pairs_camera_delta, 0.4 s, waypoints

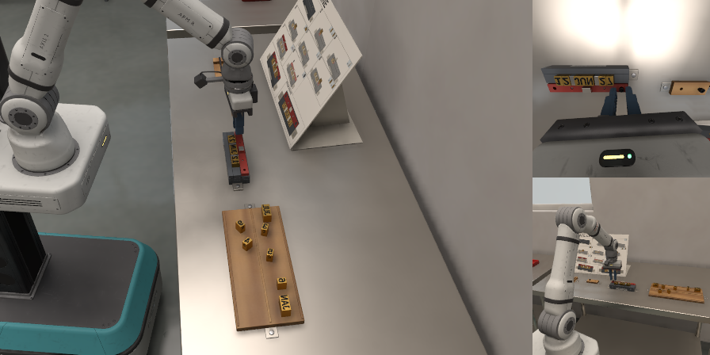R -69 -127 1415, -2 71 70, -24 -68 69, 16. Base. Camera 955, 3 -72 -70

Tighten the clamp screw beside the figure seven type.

position x=+0 y=-1 z=+0 rotation rx=+0.9 ry=-35.7 rz=-34.9 | base forward=+0 left=+0 turn_left=+0.0
